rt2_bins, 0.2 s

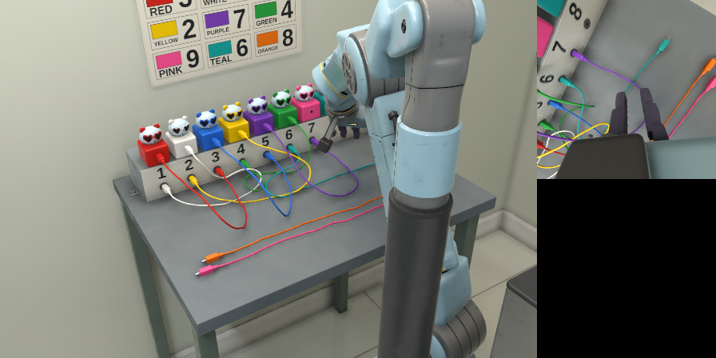R 541 -179 116, 34 -38 -86, -74 -67 0, 18. Base. Camera -337 468 666, 76 -39 -52, -48 -88 -5

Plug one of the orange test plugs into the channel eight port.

0 106 101 119 129 129 90 191 128 128 128
